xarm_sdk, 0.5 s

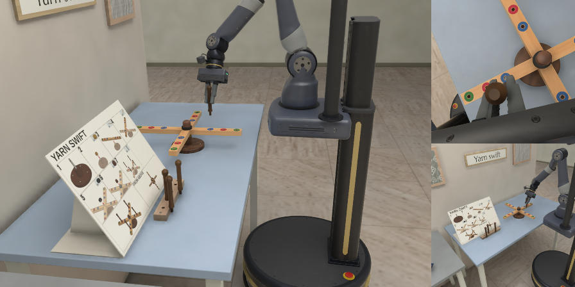R 395 151 192, 7 46 -88, 99 -15 0, 13. Base. Camera 19 1650 670, 21 -89 -39, -98 -22 -4
arm.set_servo_cartesian([394.9, 151.1, 192.4, -179.9, -27.9, 81.4])
arm.set_gripper_position(100)
base.move(0.0, 0.0, 0.0)

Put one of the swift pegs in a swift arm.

arm.set_servo_cartesian([427.4, 112.0, 188.8, -179.8, -27.8, 70.5])
arm.set_gripper_position(67)
